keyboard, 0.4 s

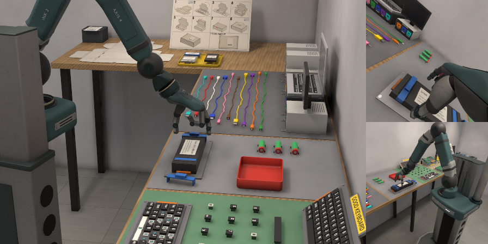R 27 611 1581, 3 100 8, 98 -2 -18, 57, tips 15 -2 124, 15 96 125, 7 44 74. Base. Camera 681, 0 35 94, 100 0 0

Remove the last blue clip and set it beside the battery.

> d4 f26 w24 i1 q1
